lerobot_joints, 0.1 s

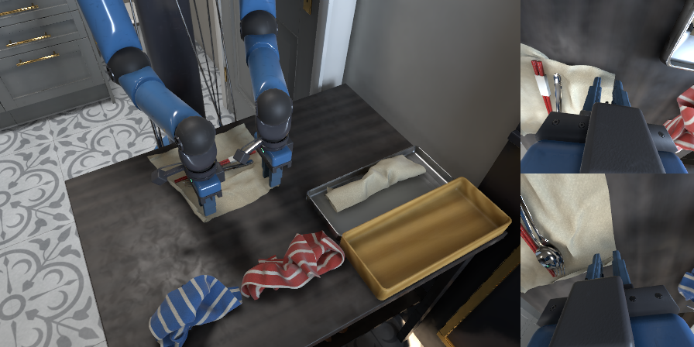R joints -9 20 80 0 -101 -81, 554 -143 36, 0 0 -100, 100 0 0, 21. L joints -22 25 74 0 -99 112, 547 30 35, -1 0 -100, 100 0 -1, 23. Torso joints 650. Base. Camera 1104 -284 790, -58 30 -76, 46 89 -1
{"right_j1.pos": -8.8, "right_j2.pos": 20.4, "right_j3.pos": 80.2, "right_j4.pos": -0.1, "right_j5.pos": -100.7, "right_j6.pos": -81.4, "right_grip.pos": 22, "left_j1.pos": -21.6, "left_j2.pos": 24.6, "left_j3.pos": 73.6, "left_j4.pos": 0.2, "left_j5.pos": -98.6, "left_j6.pos": 111.5, "left_grip.pos": 24, "t1.pos": 650.1, "forward.pos": 0.0, "left.pos": 0.0, "turn_left.pos": 0.0}

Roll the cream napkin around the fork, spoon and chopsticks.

{"right_j1.pos": -8.9, "right_j2.pos": 20.4, "right_j3.pos": 79.6, "right_j4.pos": 0.0, "right_j5.pos": -100.1, "right_j6.pos": -81.3, "right_grip.pos": 22, "left_j1.pos": -21.6, "left_j2.pos": 24.5, "left_j3.pos": 73.2, "left_j4.pos": 0.2, "left_j5.pos": -98.0, "left_j6.pos": 111.6, "left_grip.pos": 24, "t1.pos": 650.0, "forward.pos": -0.1, "left.pos": 0.0, "turn_left.pos": 0.0}
